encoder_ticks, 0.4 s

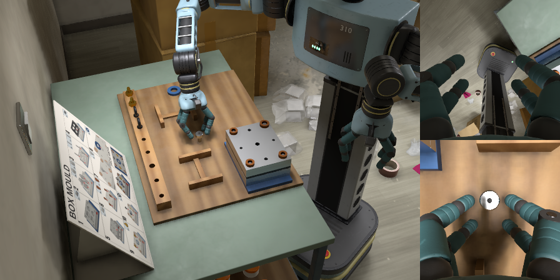R joints 82 73 -97 114 -91 58 -111, 452 -242 39, 17 31 -93, 87 -49 0, 35, tips 19 -26 131, 19 26 131, -19 25 131, -19 -25 131. L joints 110 66 -89 111 -75 105 -20, 420 278 247, -1 0 -100, 39 -92 0, 61, tips 19 39 131, 19 -39 131, -19 -38 131, -19 38 131. Torso joints 728. Base. Camera 1219 568 1037, -52 -51 -68, -68 73 -4
2977,2879,943,3350,1012,2704,787,35,19,-26,131,19,26,131,-19,25,131,-19,-25,131,3295,2796,1039,3310,1195,3242,1821,61,19,39,131,19,-39,131,-19,-38,131,-19,38,131,728,0,0,2048

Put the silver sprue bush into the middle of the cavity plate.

3037,2714,930,3279,966,2954,906,35,19,-26,131,19,26,131,-19,25,131,-19,-26,131,3295,2796,1039,3310,1195,3242,1821,61,19,39,131,19,-39,131,-19,-38,131,-19,38,131,728,0,0,2048
